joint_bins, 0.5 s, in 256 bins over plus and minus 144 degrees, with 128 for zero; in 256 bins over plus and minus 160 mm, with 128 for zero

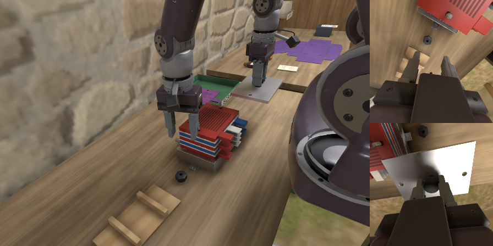R joints 8 15 14 135 -1 16 -8, 309 -225 1014, -1 0 -100, 1 -100 0, 31. L joints -14 15 38 101 1 27 -60, 386 106 986, -1 0 -100, -96 -29 1, 47. Torso joints 790. Base. Camera 109 478 1324, 49 -67 -56, -83 -55 -6

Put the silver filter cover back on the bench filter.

109 134 126 117 128 134 147 0 130 140 132 121 129 119 120 129 128 128 128 128
